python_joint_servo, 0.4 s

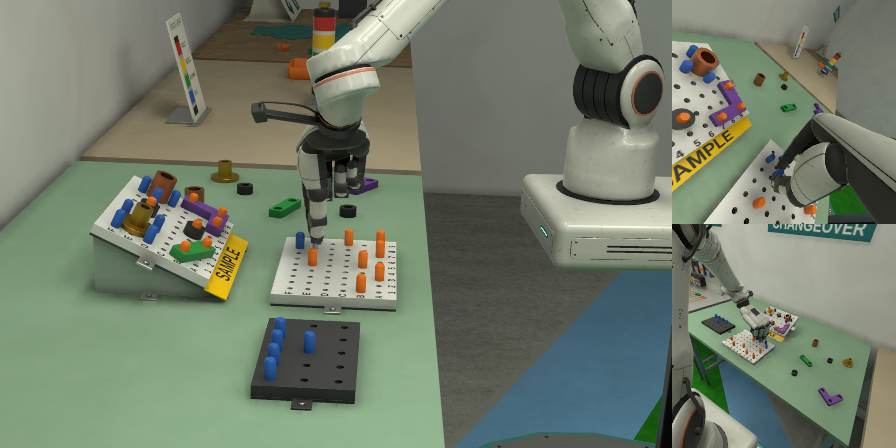R joints -33 30 98 -59 90 108, 555 176 63, -1 0 -100, 7 -100 0, 1, tips 21 50 176, 23 80 178, 9 64 89, -15 61 80, -31 60 72. Torso joints 470. Camera 595 1799 591, -4 -95 -31, -100 3 3
arm.servo_j([-0.582, 0.523, 1.712, -1.030, 1.564, 1.881])
arm.gripper.move(0.001)
arm.move_thumb(0.021, 0.050, 0.176)
arm.move_index(0.023, 0.080, 0.178)
arm.move_middle(0.009, 0.064, 0.089)
arm.move_ring(-0.015, 0.061, 0.080)
arm.move_little(-0.031, 0.060, 0.072)
torso.move(0.470)

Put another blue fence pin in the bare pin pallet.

arm.servo_j([-0.579, 0.534, 1.716, -1.027, 1.548, 1.894])
arm.gripper.move(0.000)
arm.move_thumb(0.022, 0.057, 0.174)
arm.move_index(0.024, 0.074, 0.176)
arm.move_ring(-0.015, 0.060, 0.080)
